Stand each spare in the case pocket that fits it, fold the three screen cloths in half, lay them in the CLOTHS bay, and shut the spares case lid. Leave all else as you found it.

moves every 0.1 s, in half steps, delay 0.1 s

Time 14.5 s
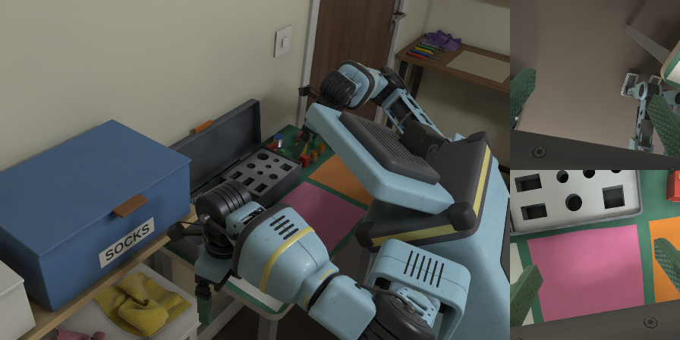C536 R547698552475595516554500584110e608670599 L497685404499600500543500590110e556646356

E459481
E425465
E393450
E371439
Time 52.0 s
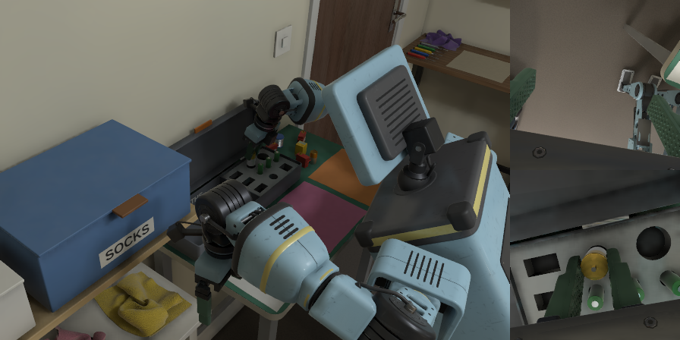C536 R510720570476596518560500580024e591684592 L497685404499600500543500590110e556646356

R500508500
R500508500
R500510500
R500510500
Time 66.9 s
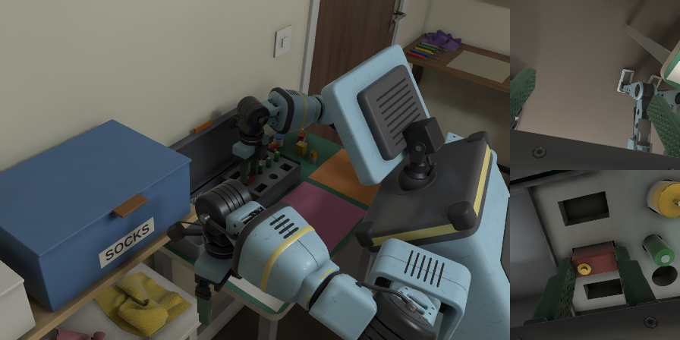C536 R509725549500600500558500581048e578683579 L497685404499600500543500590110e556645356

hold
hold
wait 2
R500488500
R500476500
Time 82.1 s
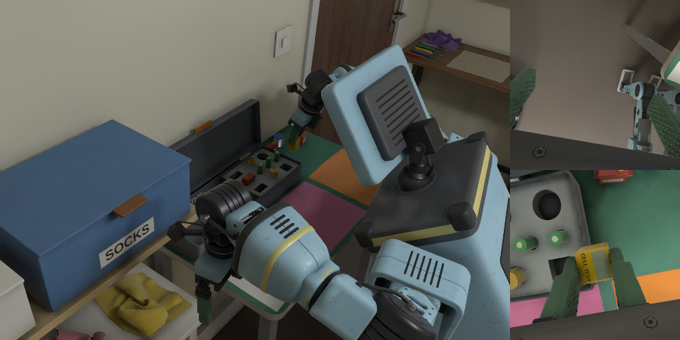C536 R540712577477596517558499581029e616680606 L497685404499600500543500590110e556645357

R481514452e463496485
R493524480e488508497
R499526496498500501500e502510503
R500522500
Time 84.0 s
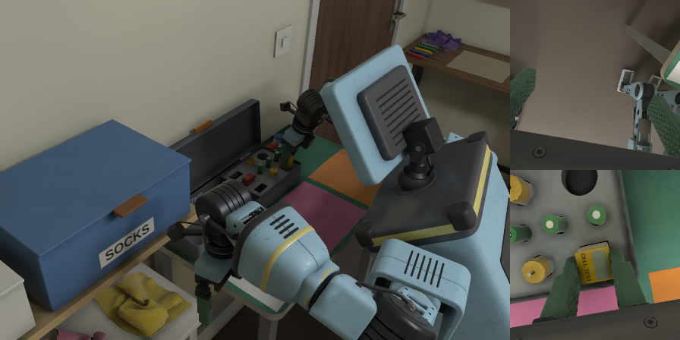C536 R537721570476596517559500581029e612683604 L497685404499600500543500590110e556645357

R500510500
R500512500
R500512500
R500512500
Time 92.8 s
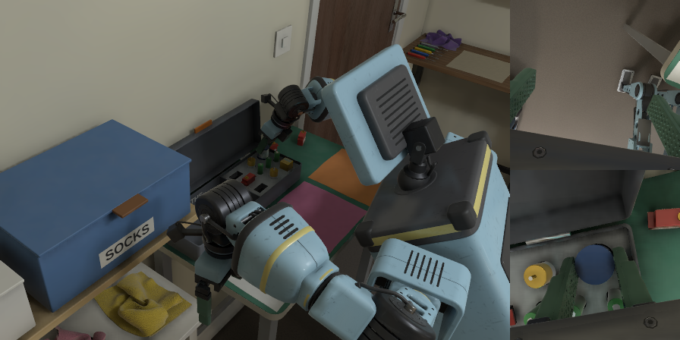C536 R519721583468591524559500581035e606684602 L497685404499600500543500590110e556646356

R500510500
R500510500
R500512500
R500512500
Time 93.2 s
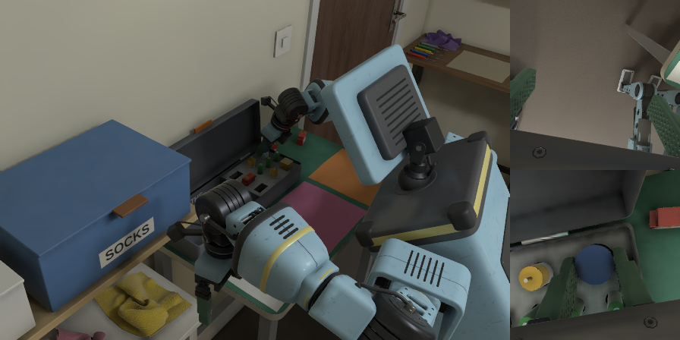C536 R519724583467591524559500581035e606685602 L497685404499600500543500590110e556646356

R500510500
R500508500
hold
hold
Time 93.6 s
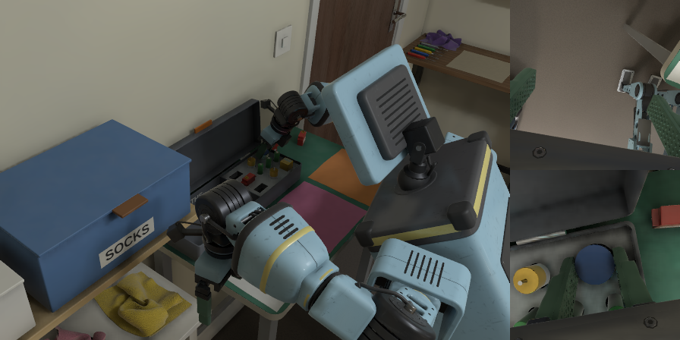C536 R519726583467591524559500581035e606686602 L497685404499600500543500590110e556646356

hold
R500500500500500500510
hold
hold
hold
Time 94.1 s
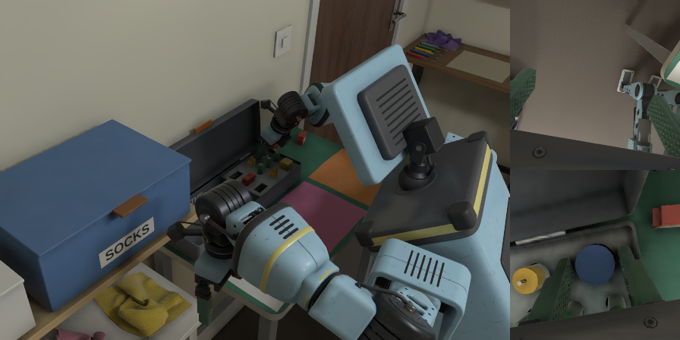C536 R519726583467591524559500581045e606686602 L497685404499600500543500590110e556646356

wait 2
R500488500
R501476502
R503462500
R504456502
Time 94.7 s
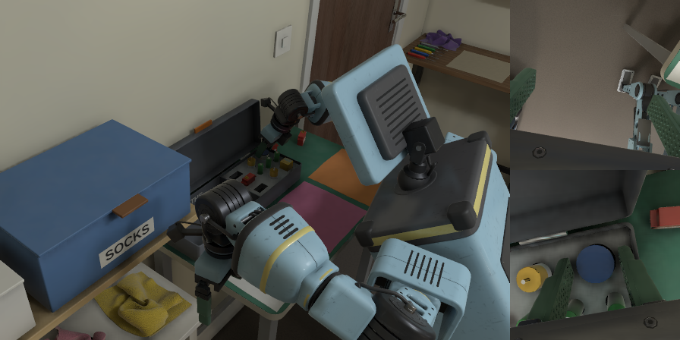C536 R519722583467591524559500580045e606684602 L497685404499600500543500590110e556646356

R510450510
R520452523499502498504
R529472551495508494500
R531496574491514492504
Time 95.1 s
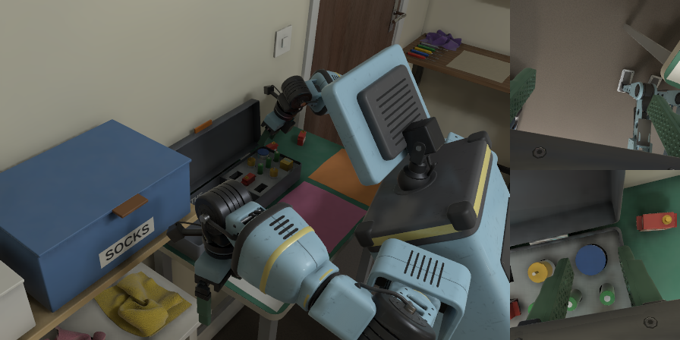C536 R523712589470592524561500579049e609681603 L497685404499600500543500590110e556646356

R533518583489518488500
R528528577492516489500e524508512
R513536553495510494500e513508507
R500542530
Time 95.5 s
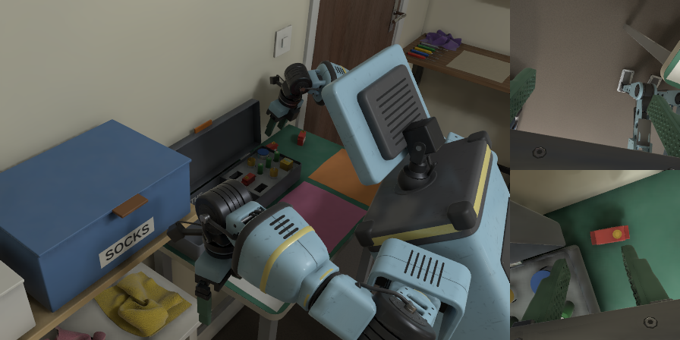C536 R529717604478595520569500572052e614683605 L497685404499600500543500590110e556646356

R494550515
R493548508
R495544504
R497534500
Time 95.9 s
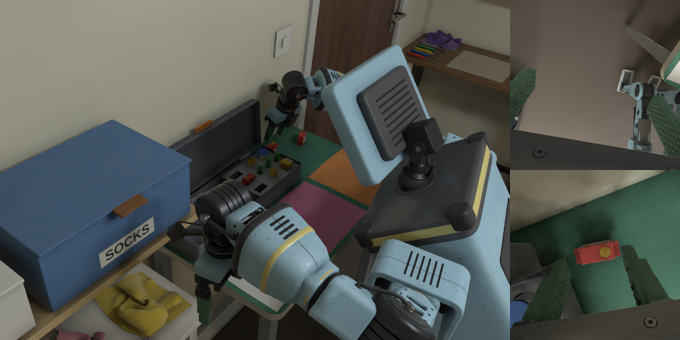C536 R528726606479596520570500572052e615687606 L497685404499600500543500590110e556646356

R500526500
R500520500
R500512500
hold
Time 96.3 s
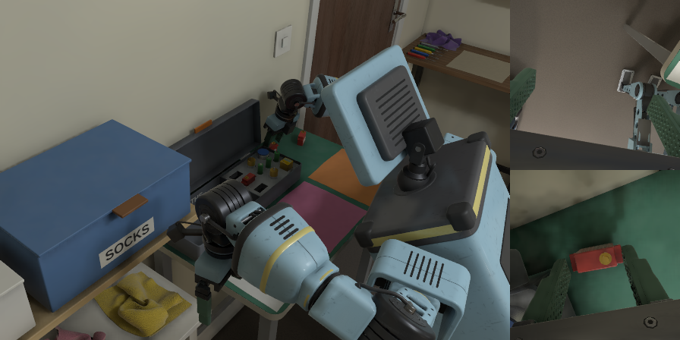C536 R527732606478595521570500572052e615689606 L497685404499600500543500590110e556646356

hold
R500502500500500500496
R501506502
hold
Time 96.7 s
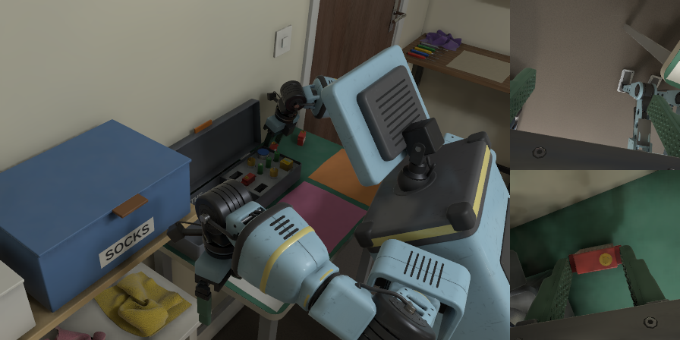C536 R527733606479595521570500572048e615690607 L497685404499600500543500590110e556646356

hold
hold
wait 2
R500500500500500500494
hold
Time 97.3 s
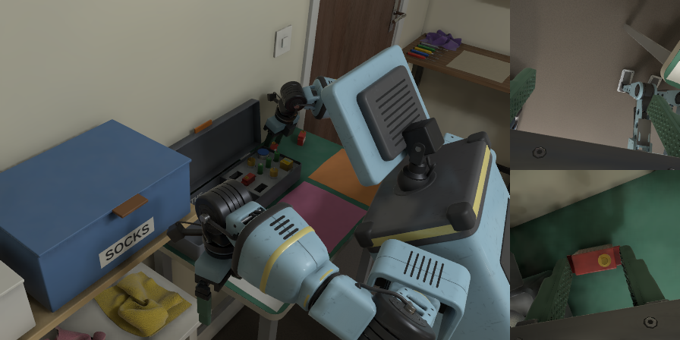C536 R528733606478595521570500572042e615690607 L497685404499600500543500590110e556646356

R500500500500500500494
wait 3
R500500500500500500494
hold
hold
R500486500
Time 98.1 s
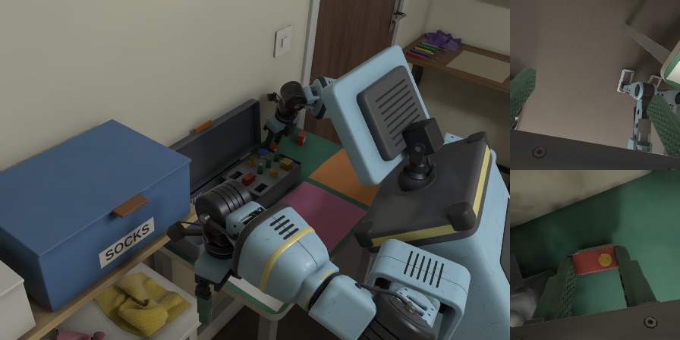C536 R528733606478595521570500572039e615690607 L497685404499600500543500590110e556646356

R500470500
R499454498
R500448500
R505440496
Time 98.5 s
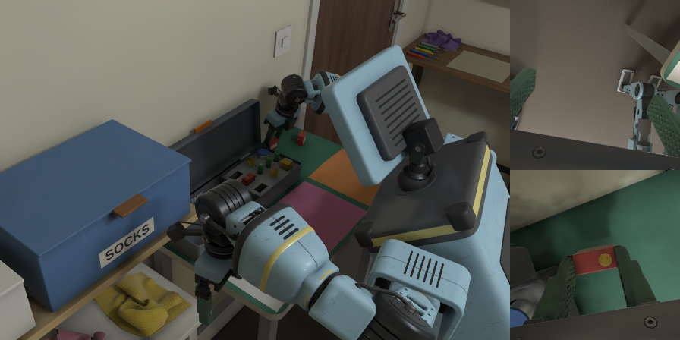C536 R527724606478595521570500572039e614686606 L497685404499600500543500590110e556646356

R510438490
R514438479
R513444470
R494460452500496497500e479470486
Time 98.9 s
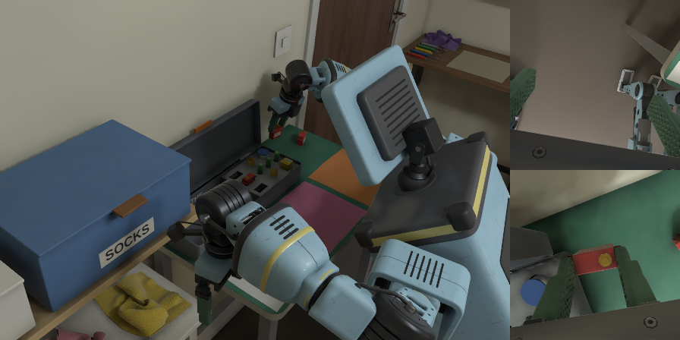C536 R530710601478595520569500572039e614681605 L497685404499600500543500590110e556646356

R471478436500494497500
R454492427500494500500
R447498424498494501500
R445500421500494500500
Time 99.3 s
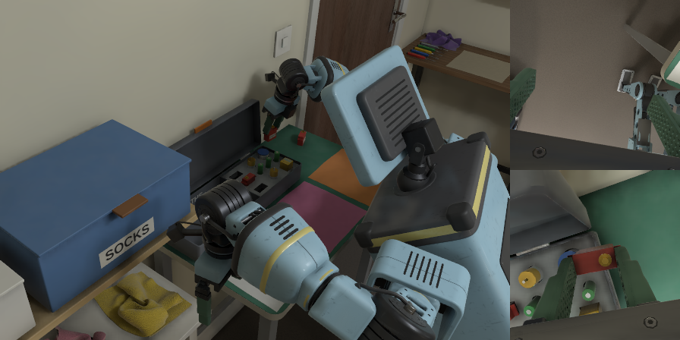C536 R520708586478596519566500575039e604678600 L497685404499600500543500590110e556646356

R444500420500494500500
R444500420501492502500
R445500421500492503500
R445500421498494501500
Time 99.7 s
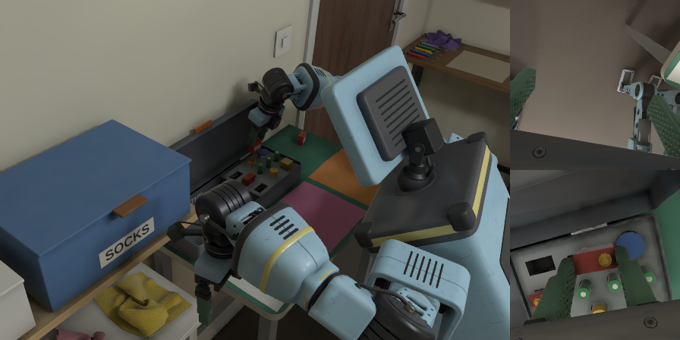C536 R508708568477596518562500578039e590676590 L497685404499600500543500590110e556646356

R447502424500494500500
R458508439500494500500
R472516456500496500500
R484526479
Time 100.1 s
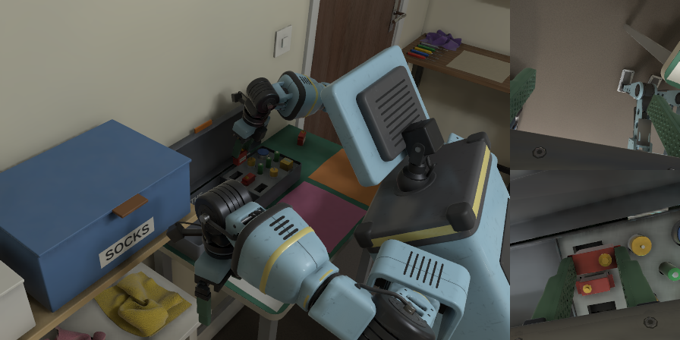C536 R500711556477596518559500580039e581676580 L497685404499600500543500590110e556646356

R494532492
R499530498
R500522500
R500512500
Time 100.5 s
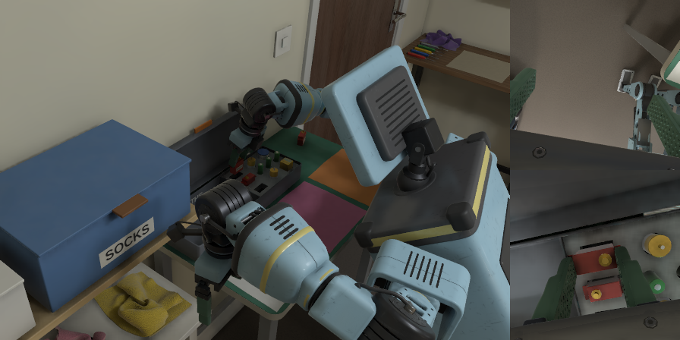C536 R499716556477596518559500581039e580679580 L497685404499600500543500590110e556646356

hold
hold
R501502502
hold
R500506500
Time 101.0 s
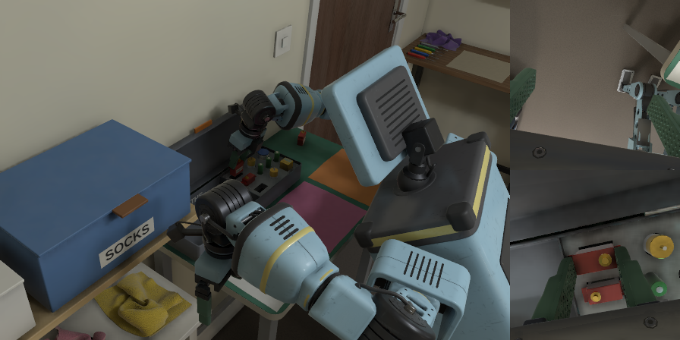C536 R500717556477596517559500581039e580680580 L497685404499600500543500590110e556646356

R500506500
R500508500
R500506500
R500508500
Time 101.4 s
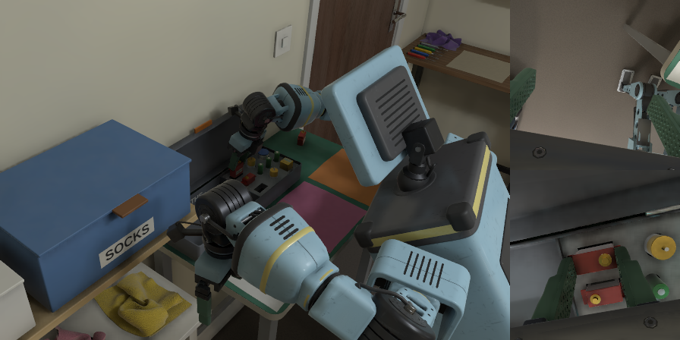C536 R499719556477596517559500581039e580680581 L497685404499600500543500590110e556646356

R500508500
R500508500
R500508500
R500510500
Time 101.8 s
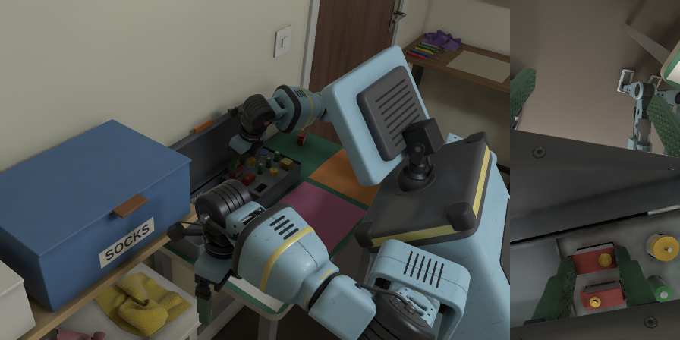C536 R499721556477596518559500581039e580681581 L497685404499600500543500590110e556646356

R500512500
R500514500
R500512500
R500510500
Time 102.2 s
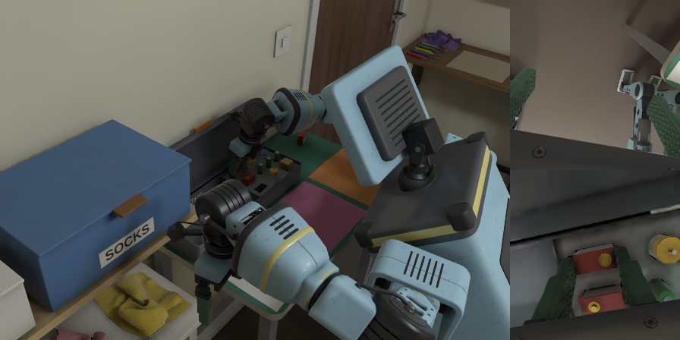C536 R499723556477596518559500581039e580683581 L497685404499600500543500590110e556646356

R500506500
R500504500
hold
hold
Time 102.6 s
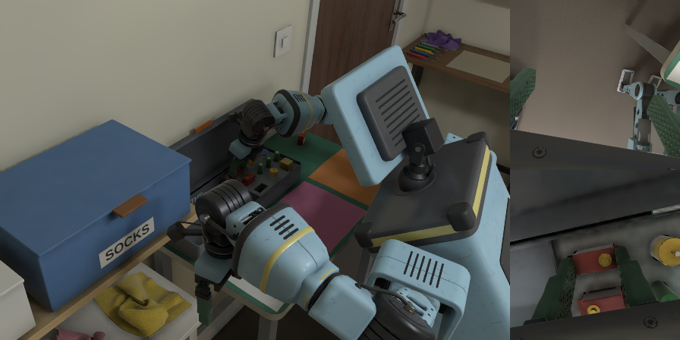C536 R499724556476596518559500581039e580683581 L497685404499600500543500590110e556646356

R500500500500500500510
hold
hold
hold
hold
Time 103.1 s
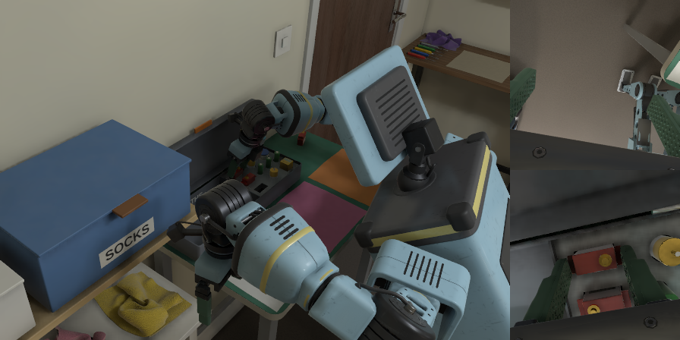C536 R499724556476596517559500581049e580683581 L497685404499600500543500590110e556646356

hold
R500490500
R500476500
R503462500
R505456504
R517454515
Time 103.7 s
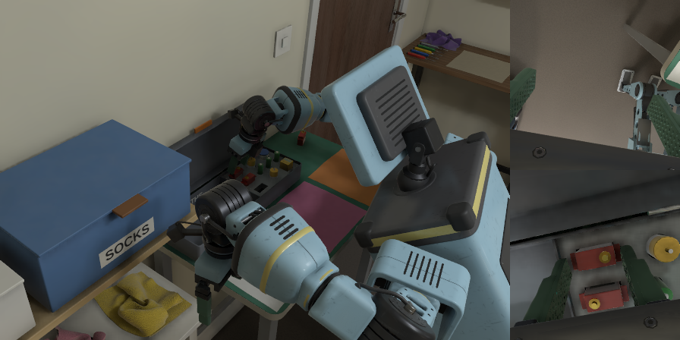C536 R500718556476596517559500581049e580680581 L497685404499600500543500590110e556646356

R530458530500498500500
R546476550499494498500e546484543
R555496569498492497500e557498555
R559504578498490494500
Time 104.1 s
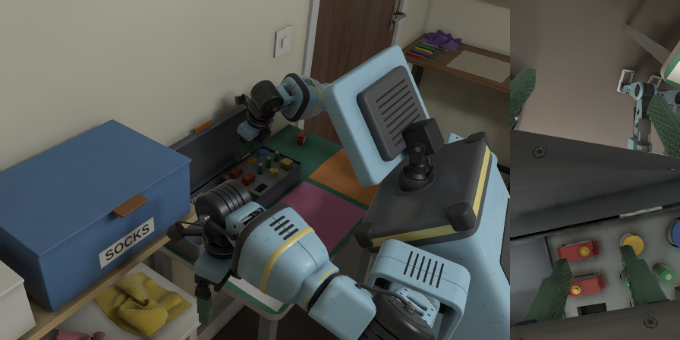C536 R507711564476596516557500582049e590677589 L497685404499600500543500590110e556646356

R561508579498488494500
R561504577496490495500
R561506577496490495500
R561504577499490496500
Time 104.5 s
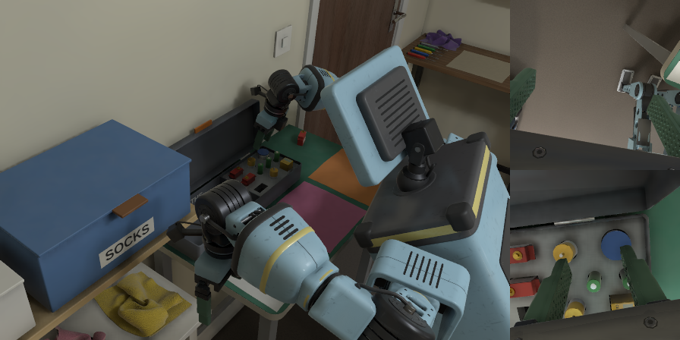C536 R520713581479597512550500586049e604680600 L497685404499600500543500590110e556646356

R561506577499490496500
R561506577498490494500
R559504578498490494503
R559504578498490494500e562504518
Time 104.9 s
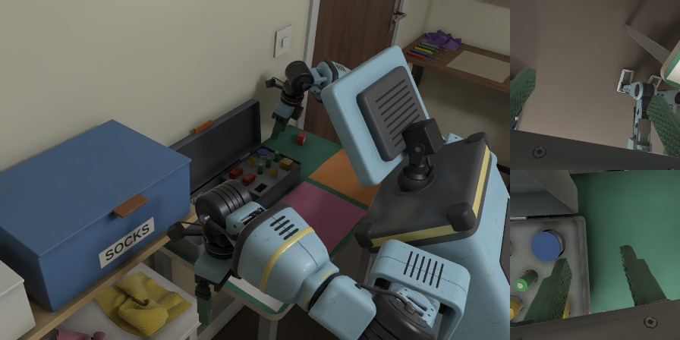C536 R534714598481598509543500590049e618684607 L497685404499600500543500590110e556646356

R561506577498490494500
R561504577499490496500
R559506578499490496500
R555510572498490497500
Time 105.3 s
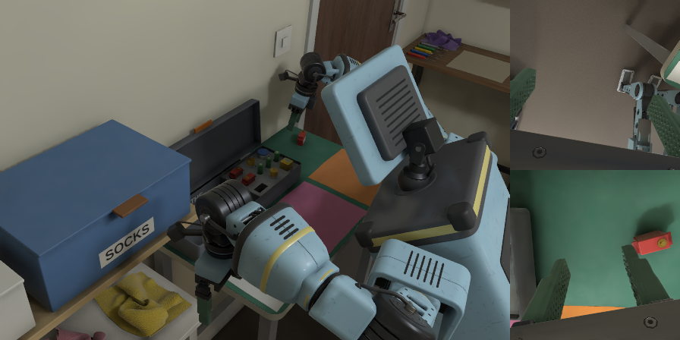C536 R548715617484599506535500594052e630685610 L497685404499600500543500590110e556646356

R547518562498492497500
R529530541
R509542518500498497500
R498548507
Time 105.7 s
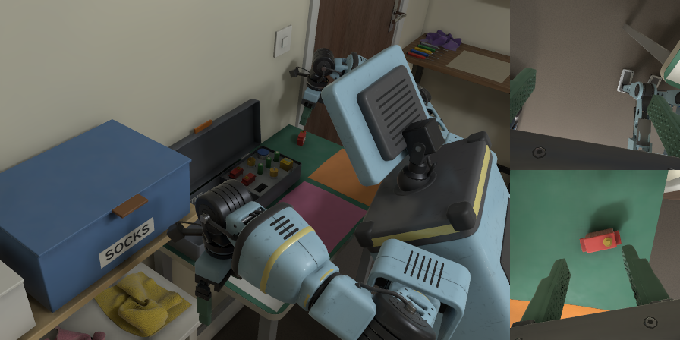C536 R555720626485599504531501595052e636688611 L497685404499600500543500590110e556646356

R495548504
R498542501
R500534500
R499526498
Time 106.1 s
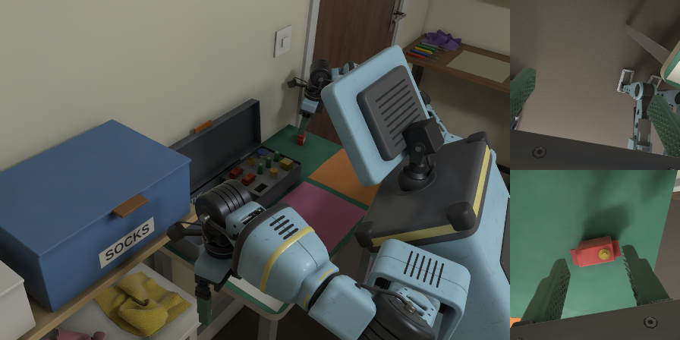C536 R555730626486599504531500595052e637691611 L497685404499600500543500590110e556646356

R499520498e503500500
R500512500
hold
hold
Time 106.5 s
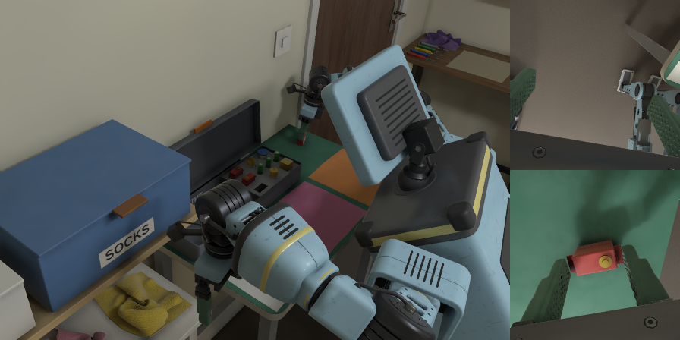C536 R555733626486599505531500595052e637692611 L497685404499600500543500590110e556646356

hold
R500500500500500500494
hold
R500500500500500500494
R500500500500500500494
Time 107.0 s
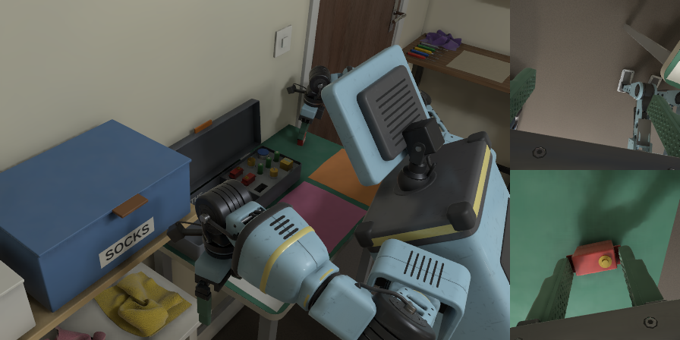C536 R555733626486599505531500595040e637692611 L497685404499600500543500590110e556646356

hold
R500500500500500500494
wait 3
R500500500500500500504
hold
hold
R500486500
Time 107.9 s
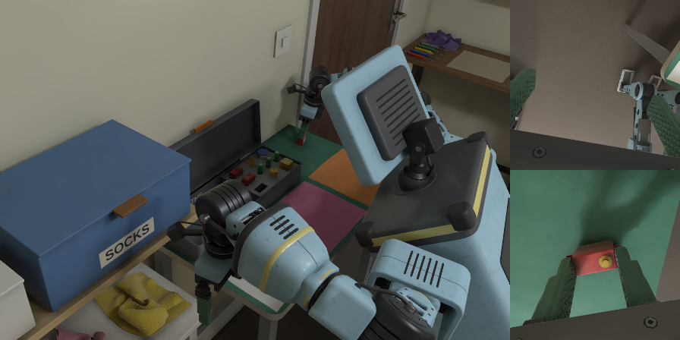C536 R555733626486599505531500595039e637692611 L497685404499600500543500590110e556646356

R500470500
R500456500
R499448498
R499444498
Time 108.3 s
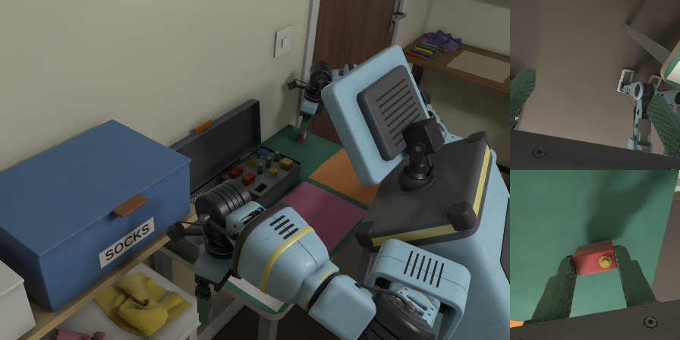C536 R555726626486599504531500595039e636689611 L497685404499600500543500590110e556646356

R500440500
R499436498
R494438489500502500500
R486456465500504500500
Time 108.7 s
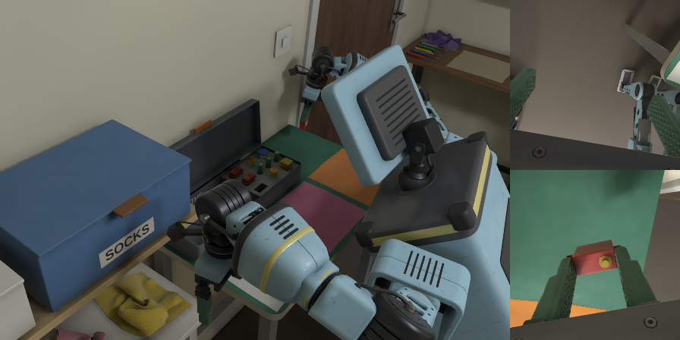C536 R554711625486599504531500595039e633685610 L497685404499600500543500590110e556646356

R475478441500506500500e478482494
R466492425500508500500
R464498419500510500500
R464500417500510500500
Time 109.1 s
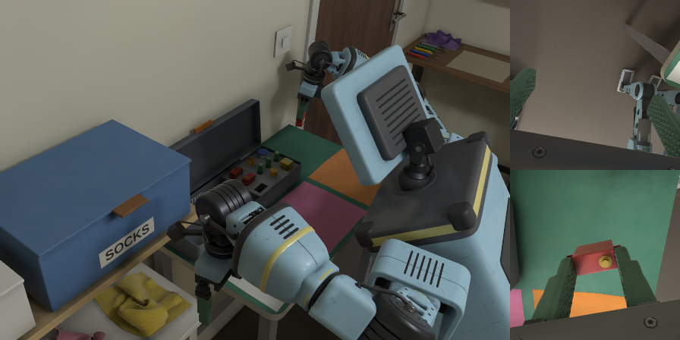C536 R548708613486599506536500593039e627682609 L497685404499600500543500590110e556646356

R464500417500508500500
R464500417498508501500
R464500417497508500500e458486484
R464500417499508498500
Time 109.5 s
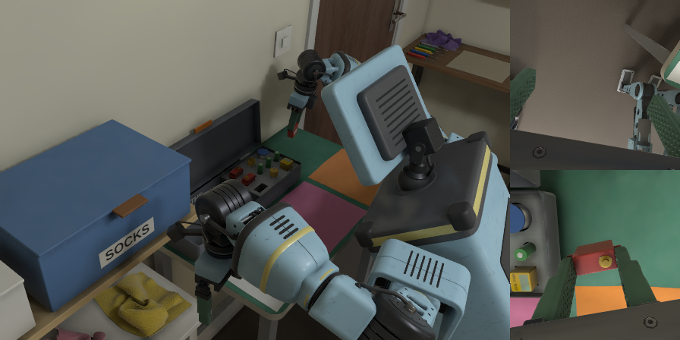C536 R540709592487599506543500590039e618680606 L497685404499600500543500590110e556646356

R465500418500510500500
R464500417500510500500
R464500417500508500500
R464500417500508500500
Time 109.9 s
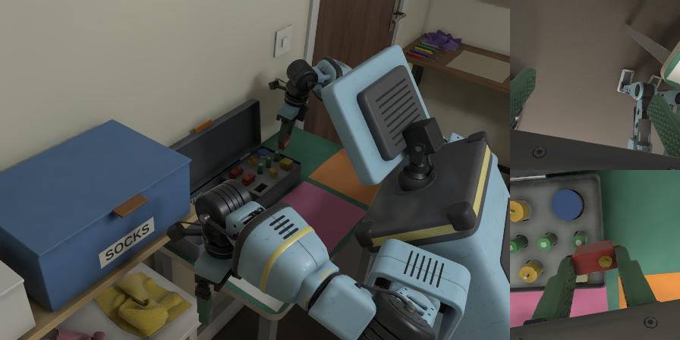C536 R533709577487599507549500587039e606678601 L497685404499600500543500590110e556646356

R464500417498508501500
R464500417498508501500e444484460
R464500417500508500500e446482456
R464498417500510500500
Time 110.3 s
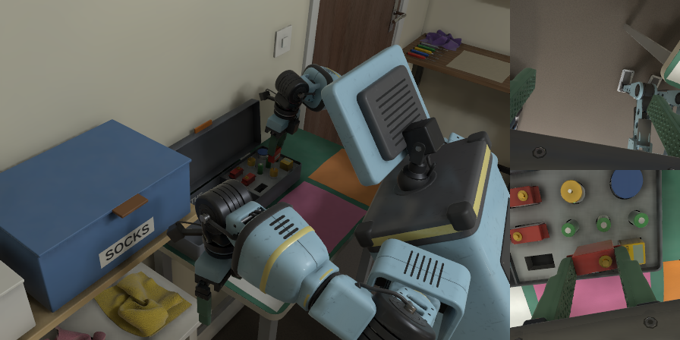C536 R524709557488599508555500584039e593675592 L497685404499600500543500590110e556646356

R465502421500508500500
R474510439498506501500
R484518462498504501500
R492526483
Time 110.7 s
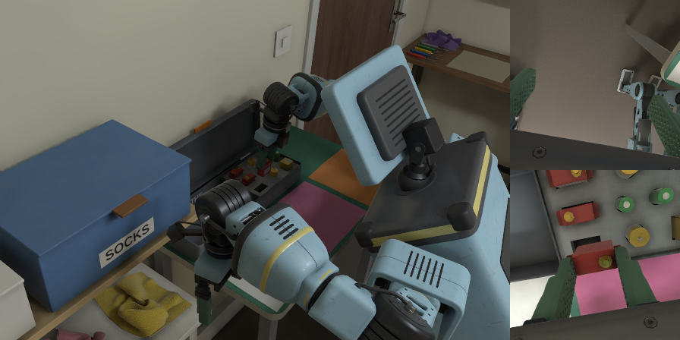C536 R518711543488599509559500581039e585674584 L497685404499600500543500590110e556646356

R498530494
R500528497
R500522500
hold
